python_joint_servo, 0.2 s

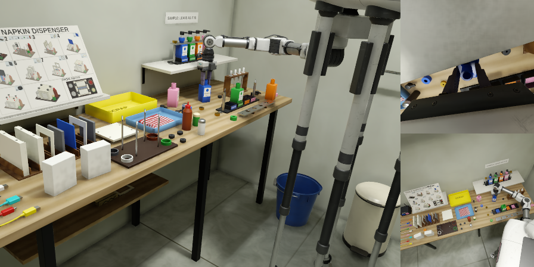R joints -1 86 -89 74 87 -90 -133, 725 380 108, -1 1 -100, 47 -88 -1, 36. Torso joints 657. Base. Camera -1062 1085 581, 86 -34 -38, -33 -94 8
arm.servo_j([-0.012, 1.507, -1.557, 1.298, 1.513, -1.562, -2.319])
arm.gripper.move(0.036)
torso.move(0.657)
base.move(0.000, 0.000, 0.000)

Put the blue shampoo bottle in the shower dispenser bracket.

arm.gripper.move(0.032)
